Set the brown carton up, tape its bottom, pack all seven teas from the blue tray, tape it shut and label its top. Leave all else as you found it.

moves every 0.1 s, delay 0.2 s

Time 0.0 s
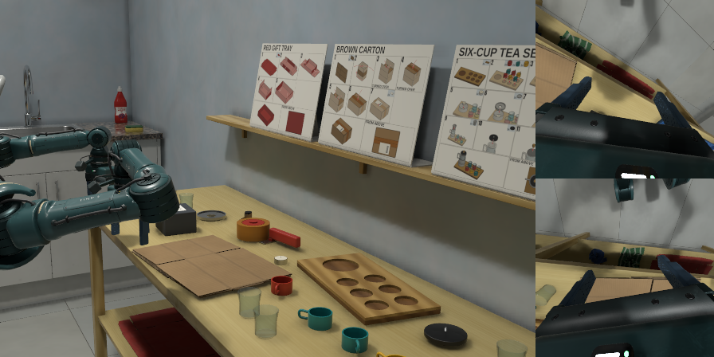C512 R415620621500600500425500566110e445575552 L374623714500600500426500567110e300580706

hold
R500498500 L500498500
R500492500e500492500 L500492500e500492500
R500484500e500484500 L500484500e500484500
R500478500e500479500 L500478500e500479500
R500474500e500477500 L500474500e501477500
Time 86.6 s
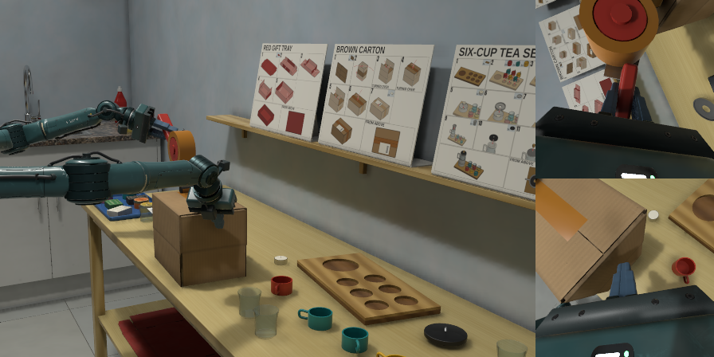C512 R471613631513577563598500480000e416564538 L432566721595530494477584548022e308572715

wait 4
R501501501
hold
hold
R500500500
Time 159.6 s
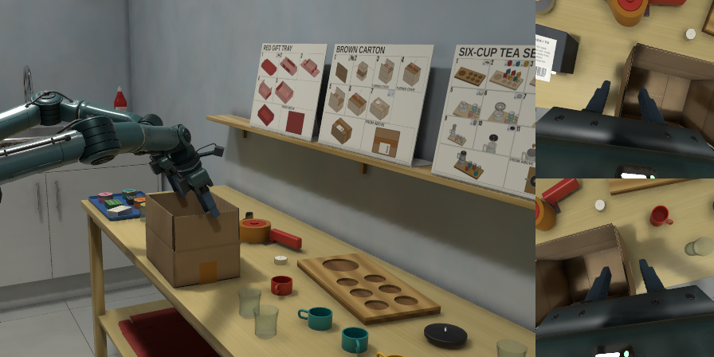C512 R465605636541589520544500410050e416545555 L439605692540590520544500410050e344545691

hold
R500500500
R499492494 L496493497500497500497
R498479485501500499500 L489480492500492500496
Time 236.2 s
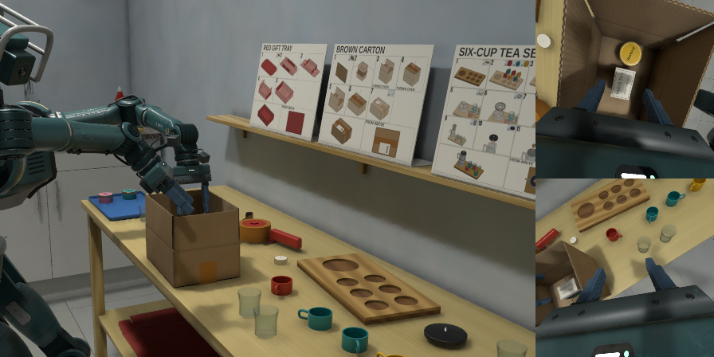C512 R458593599566574510514500401070e384540529 L451607659514595472410500456066e395549732

L478485539501493501500e477485535
L470495551501491502500
L467499556501491503500
L467499555501491503500
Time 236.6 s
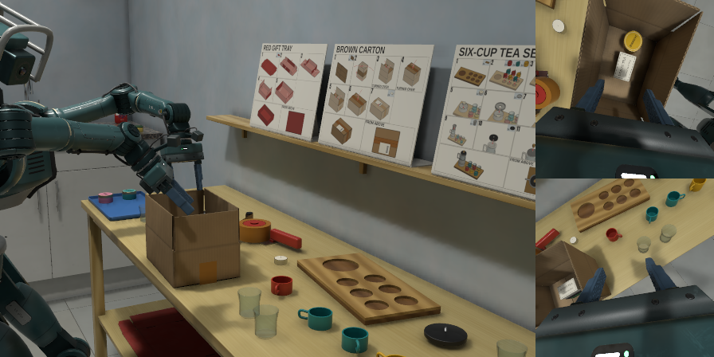C512 R458593599566574510514500401070e384540529 L444599671515595474414500449069e389543741

L466500556502490502500
L466500556502490502503e453505539
L466500556501491503500e451506534
L466500556501491503500
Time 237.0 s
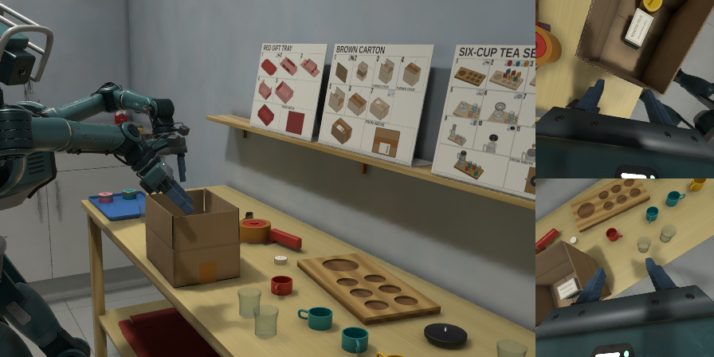C512 R458593599566574510514500401070e384540529 L430599695516596478422498438069e372543761

L466500556502491503500
L466500556502490503500
L467500556502490503500
L467500556502491503503
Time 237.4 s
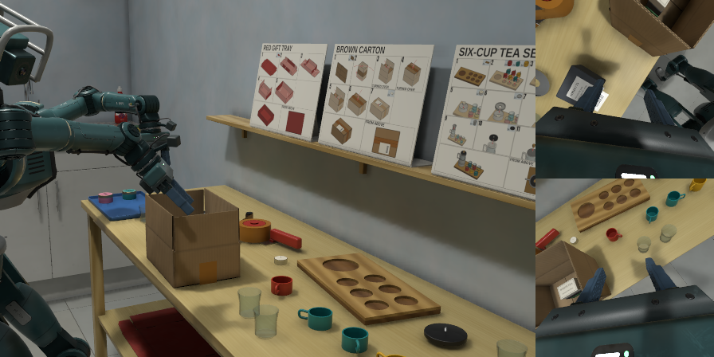C512 R458593599566574510514500401070e384540529 L415598719515597482431497427072e350548774

L466499556502491503500
L466500556502491502500
L467501556502491502500
L467502556502490503500
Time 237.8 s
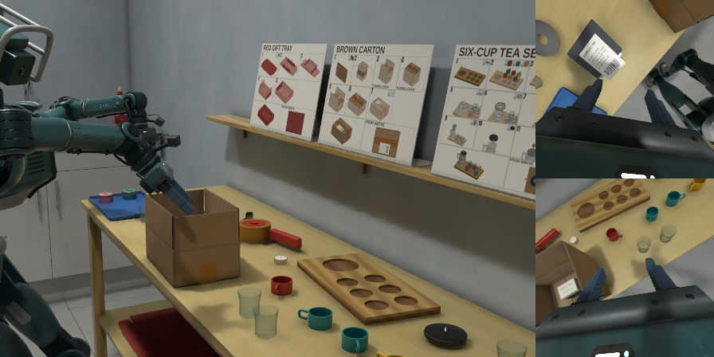C512 R458593599566574510514500401070e384540529 L401598743515598486443497418075e327558780

L467506556501490503500e466525493
L467510555501491503500
L468515554502491503500
L468519554502491503500
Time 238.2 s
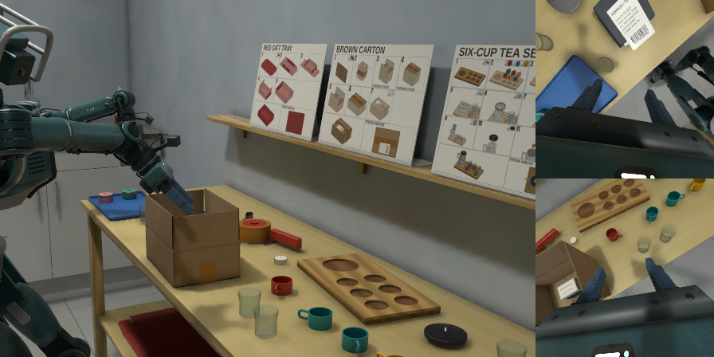C512 R458593599566574510514500401070e384540529 L385600770514598489456496410075e306572777

L468522553502491502500
L468524553502491502500
L468524553502491503500
L468524553502491503500
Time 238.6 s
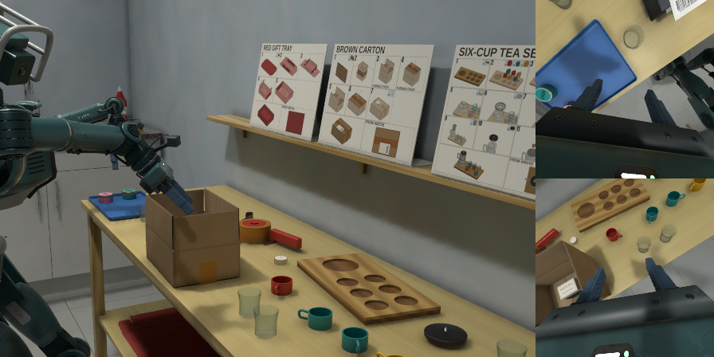C512 R458593599566574510514500401070e384540529 L373608790512599493467497406075e298576774

L468523553502491502500
L468523553502491502500e498500499
L468524553502491502500e503501501
L468524553502492502500e508497504
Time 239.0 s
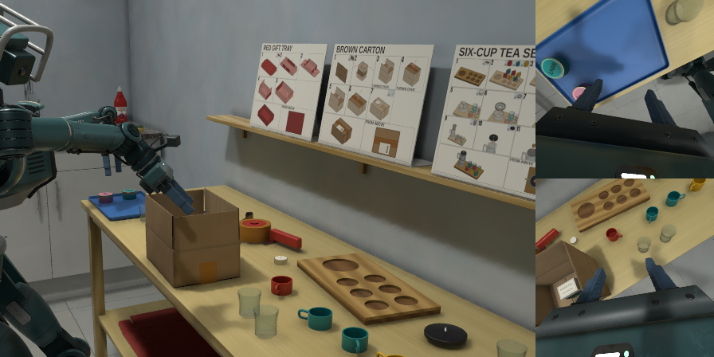C512 R457593599566574510514500401070e384540529 L359618812510599495480497402075e293576772

L468523553503492502500e513494507
L470521550503492502500e519493509
L481513532502494502500
hold
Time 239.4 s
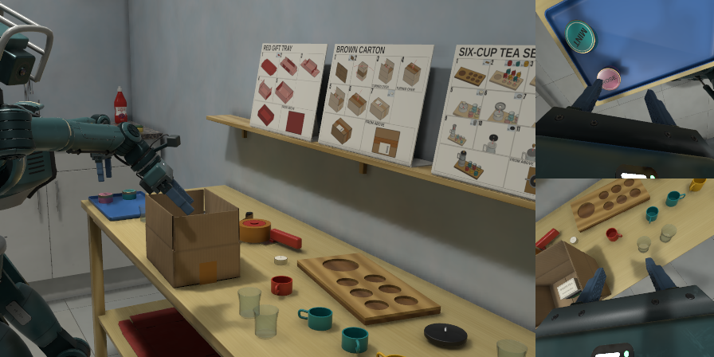C512 R457593599566574510514500401070e384540529 L344629837507600499494499400075e299575774

hold
L500499501
hold
L500503501
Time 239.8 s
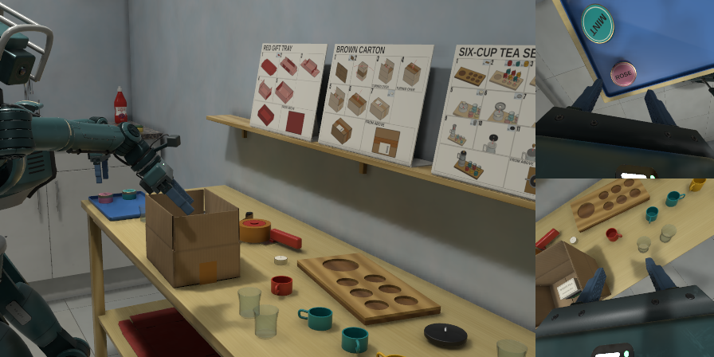C512 R458593599566574510514500401070e384540529 L342630839506600500496500400075e300574775

L504516501
L507529502
L506531502
L503527501500500499500
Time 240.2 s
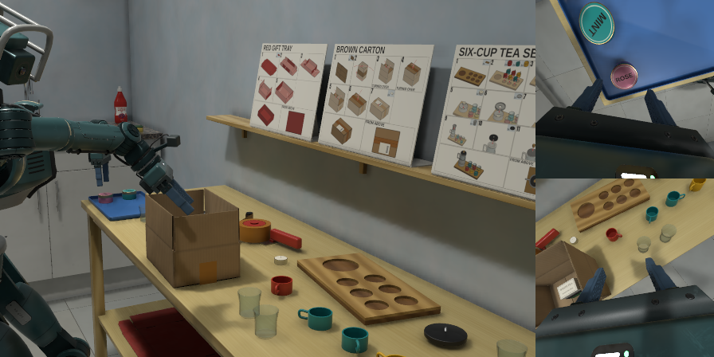C512 R457593599566574510514500401070e384540529 L343635840506600500496500400075e301574775

L501524500
L500521500
L500512501
L499504500
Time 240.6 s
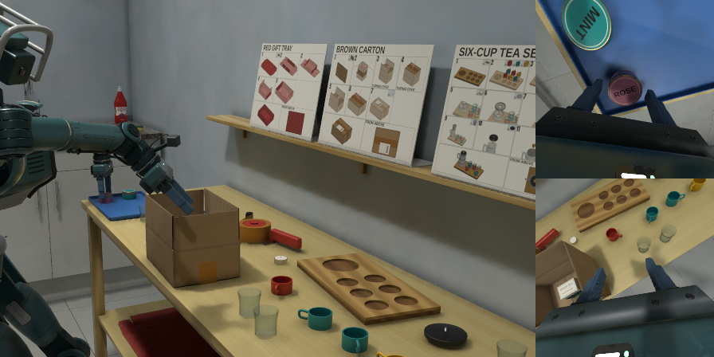C512 R457593599566574510514500401070e384540529 L345647840507600500496500400075e305573777

hold
L500500500500500500497
hold
L500500500500500500497
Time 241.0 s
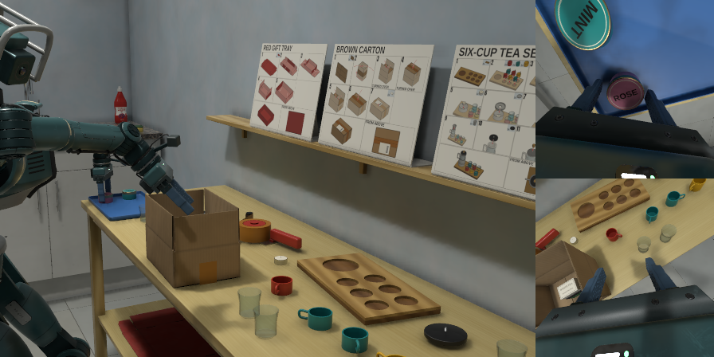C512 R457593599566574510514500401070e384540529 L344649840507600500496500400073e306573777

hold
L500500500500500500497
L500500500
L500500500500500500497
